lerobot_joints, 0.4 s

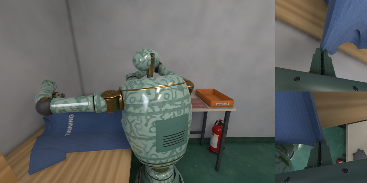R joints 125 -3 -91 119 -118 109 13, 332 47 963, 27 -8 -96, 92 -29 28, 4. L joints 111 85 -89 82 -132 92 -135, 514 647 960, 35 25 -90, -92 29 -27, 4. Torso joints 220. Base. Camera -562 328 1357, 89 -32 -31, -35 -93 -4
{"right_j1.pos": 125.4, "right_j2.pos": -2.6, "right_j3.pos": -90.7, "right_j4.pos": 118.9, "right_j5.pos": -117.9, "right_j6.pos": 109.3, "right_j7.pos": 13.0, "right_grip.pos": 3, "left_j1.pos": 110.9, "left_j2.pos": 85.2, "left_j3.pos": -88.8, "left_j4.pos": 82.3, "left_j5.pos": -131.8, "left_j6.pos": 92.0, "left_j7.pos": -134.5, "left_grip.pos": 3, "t1.pos": 220.3, "forward.pos": 0.0, "left.pos": 0.0, "turn_left.pos": 0.0}

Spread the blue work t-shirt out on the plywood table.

{"right_j1.pos": 137.2, "right_j2.pos": 3.6, "right_j3.pos": -90.5, "right_j4.pos": 120.5, "right_j5.pos": -119.8, "right_j6.pos": 111.4, "right_j7.pos": 0.5, "right_grip.pos": 0, "left_j1.pos": 115.2, "left_j2.pos": 93.2, "left_j3.pos": -83.0, "left_j4.pos": 93.5, "left_j5.pos": -133.0, "left_j6.pos": 92.6, "left_j7.pos": -123.8, "left_grip.pos": 4, "t1.pos": 219.7, "forward.pos": 0.0, "left.pos": 0.0, "turn_left.pos": 0.0}
